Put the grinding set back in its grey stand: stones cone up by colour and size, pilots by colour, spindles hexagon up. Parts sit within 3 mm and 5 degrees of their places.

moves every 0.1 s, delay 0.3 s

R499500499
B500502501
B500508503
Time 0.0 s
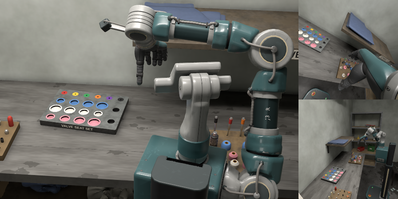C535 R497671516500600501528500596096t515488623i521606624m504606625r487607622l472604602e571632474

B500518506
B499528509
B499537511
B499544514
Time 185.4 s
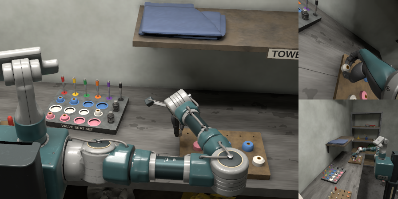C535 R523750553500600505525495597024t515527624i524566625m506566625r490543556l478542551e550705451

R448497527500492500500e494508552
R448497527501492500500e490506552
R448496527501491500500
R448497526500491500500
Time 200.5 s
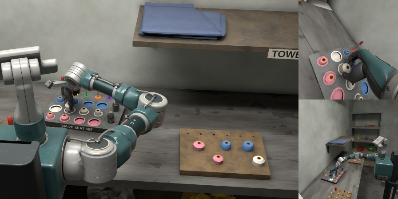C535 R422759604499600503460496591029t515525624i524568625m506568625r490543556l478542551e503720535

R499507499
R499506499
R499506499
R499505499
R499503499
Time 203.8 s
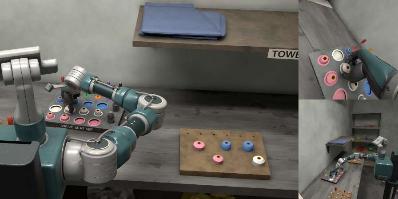C535 R422764604499600503460496591029t515525624i524568625m506568625r490543556l478542551e502721535

Rt499500500i500499500m500499500
Rt500499500i500501500m500501500
R499500499t500499500i500502500m500502500
Rt500499500i500503500m500503500
Rt500498500i500503500m500503500
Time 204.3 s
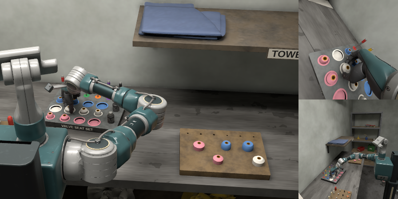C535 R422764604499600503460496591031t515523624i524569625m506569626r490543556l478542551e502721535

Rt500495500i500504500m500505500r500498504l500499503
R499499499t500495500
R499497499t500495500r500498507l501498506
R500495499r500500504l500499503
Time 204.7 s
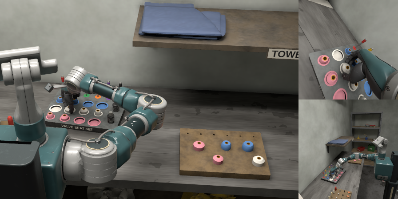C535 R422764604499600503460496591037t515521624i524573625m506573626r490543556l478542551e502721535

R500487499t500500501r500500504l500500503
R503478498500501500500t500501501i500501501l500500502
R511468495500502500500t500502500r500500502
R522465491500504500500r500500502
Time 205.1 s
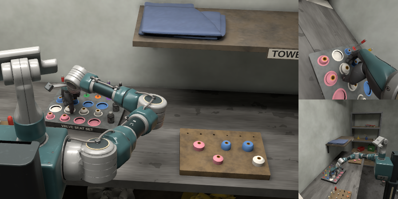C535 R422762604499600503460496591044t515517624i524574625m506576626r490541563l478540556e503720535

R536473486501506500500l501500501
R545485482500507500500r500499501e537491478
R551495481500507500500r500499501
R552499480500508500500l500499501
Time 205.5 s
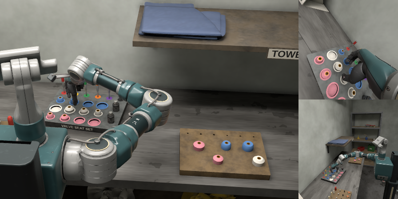C535 R430749601499600504464496593042t515519624i524576626m506576626r490541565l478540558e510715531

R552502480500508500500
R552501480500508499500
R552501480500508499500e532497463
R552501480500508500500e531494460
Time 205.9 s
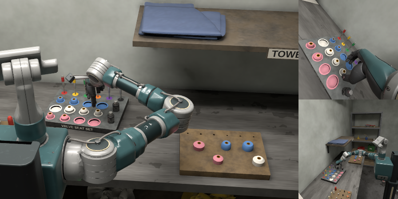C535 R452748593498600505475495597042t515519624i524576626m506576626r490540566l478539559e526715519

R552501480499508500500e529496458
R552501480499508500500e525497458
R552500480500508500500
R552501480500508499500
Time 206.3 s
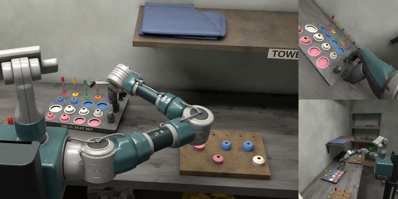C535 R471749586499600505485495599042t515519624i524576626m506576626r490540566l478539559e536713507

R552501480500508499500
R552502480500508500500
R552501480500508500500
R552501480500508500500
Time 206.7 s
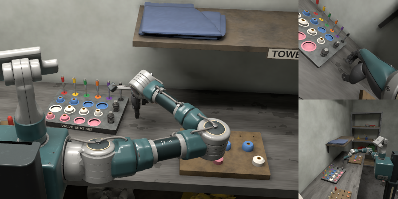C535 R496750577499600505498495600042t515519624i524576626m506576626r490540566l478539559e547712484

R552501480499508500500
R553501480500508500500
R552500480500508499500
R552500479500508499500
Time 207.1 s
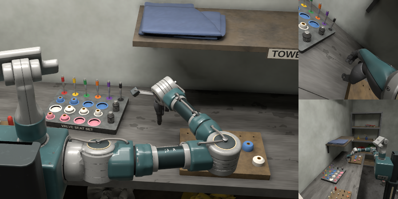C535 R515751570499600505508495600042t515519624i524576626m506576626r490540566l478539559e550710470

R552501480500508500500
R552501480500508500500
R551501480500508500500
R551501480500508500500e498497480
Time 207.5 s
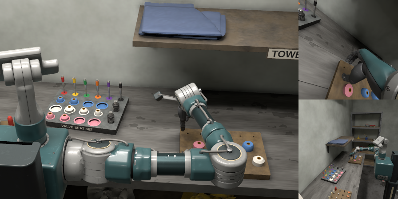C535 R539751560500600505520495598042t515519624i524576626m506576626r490540566l478539559e551706452

R550501481500507500500e498500485
R547500482500507500500
R537501485500506499500
R525501489500504499500
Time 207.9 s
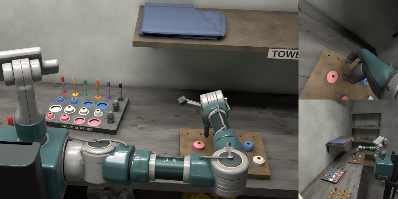C535 R561752553500600505531495595042t515519624i524576626m506576626r490540566l478539559e549704444

R512501494
R504500498500501500500
hold
hold
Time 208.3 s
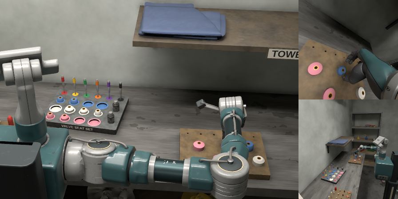C535 R573753548500600505537495593042t515519624i524576626m506576626r490540566l478539559e549704441

hold
hold
R498507499
R498514499
R499518499
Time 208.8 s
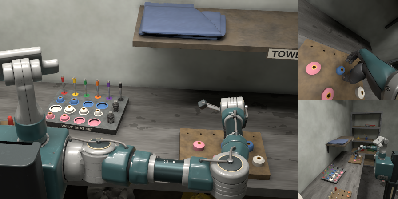C535 R573753548500600505537495593042t515519624i524576626m506576626r490540566l478539559e549704441

R499518499
R499516499
R499513499
R499507500
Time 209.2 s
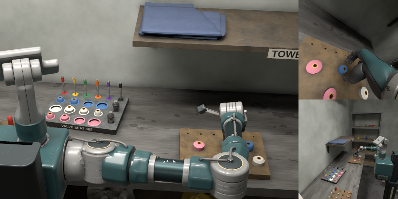C535 R573759548500600505537495593042t515519624i524576626m506576626r490540566l478539559e549704442

hold
hold
hold
Rt500505500i500493500m500495500
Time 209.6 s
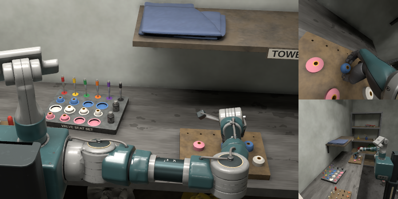C535 R573763548500600505537495593042t515519624i524576626m506576626r490540566l478539559e549704442

hold
Rt500505500i500493500m500494500
Rt500504500m500495500
Rt500503499i500496499m500498499
Rt501509498i499494498m500497498r500500498l501501498
Rt501514497i499492498m500495498r500500497
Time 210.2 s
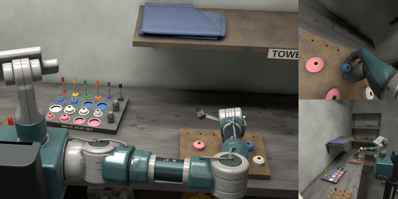C535 R573763548500600505537495593032t515523625i524569626m506570626r490540566l478539559e549704442

Rl501501497
Rt502514497r500500497
Rt502516496i498490498m500493498r500500497l500500498
Rr500500497l500500498
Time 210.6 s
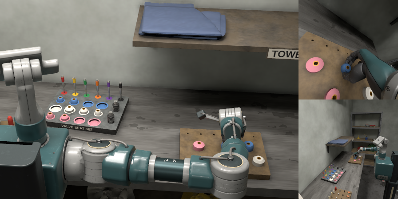C535 R573763548500600505537495593030t515524624i524568625m506568625r490540565l479540558e549704442

Rr500500497l500500498
Rt502515496r500501497l500501498
R497493500t502514497i499491498m499494499l500501498
R493483502500499500500t502513497r500501497l500501498
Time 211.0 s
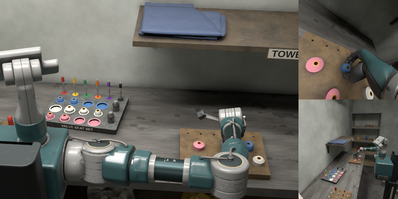C535 R573763548500600505537495593029t515524624i524568626m507568625r490540561l479540555e549704442

R482477507500498500500m500495498l500501498
R468478515500497500500t501512497i499492498r500501498
R456484521500495499500t501511498m500496498
R449490524500494499500r500502499
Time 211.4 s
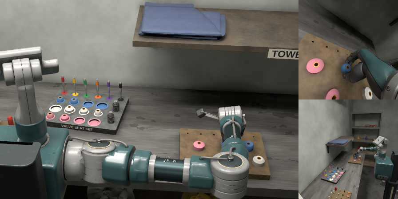C535 R571759549500600505537495593029t515524624i524568626m506568625r490541558l478541552e549704442

R447494525500494500500t501512498
R447496525500494500500
R448496525500494500500
R448496525500494500500
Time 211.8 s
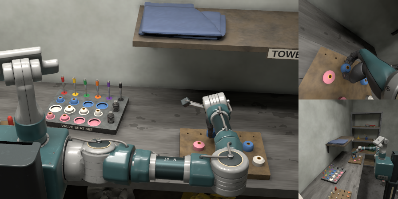C535 R554754558501600505530495595029t515523624i524567626m506568625r490542556l478542551e550705450

R447495525500494501500t501511497i499493498m500497499
R447495525501494501500
R447495525501494500500t501510498e495506540
R447496524500494500500t502512497m500496499e492505542
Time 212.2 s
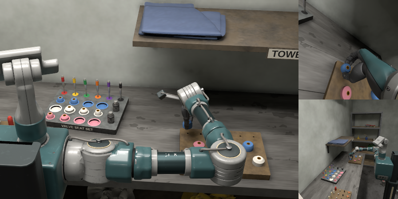C535 R535753567500600505523496597029t515524625i524568626m506568625r490543556l478542551e551708460

R447496524500494500500t502515497i499491498m500495499e489504544
R447496524500495500500t502516497
R447496525501495500500
R447496525501494500500t502514497
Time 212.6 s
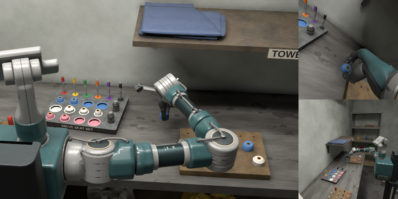C535 R511751579499600504513496599029t515524624i524567626m506568625r490543556l478542551e548711482

R447496525500494500500t502512497i498491498
R448495524500494500500t501511498i498492498m500496499e474501543
R447495524500494500500t501509498i499493498m500497499e472500541
R447496524501494500500e469499540
